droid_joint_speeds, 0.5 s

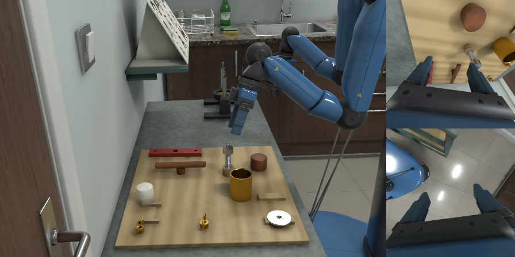R joints 46 -9 126 7 -111 90, 307 -412 851, 15 1 -99, 72 -69 10, 94. L joints 1 -1 130 -15 -111 1, 445 275 927, 28 25 -93, -20 96 20, 75. Torso joints 661. Base. Camera 340 1360 1408, 19 -89 -40, -98 -19 -4

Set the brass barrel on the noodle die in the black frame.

[0.00, 0.00, 0.00, 0.00, 0.00, 0.00, 0.00, 0.67, 0.05, -0.01, 0.09, 0.03, -1.30, 0.20, 0.000, 0.000, 0.000, 0.000]
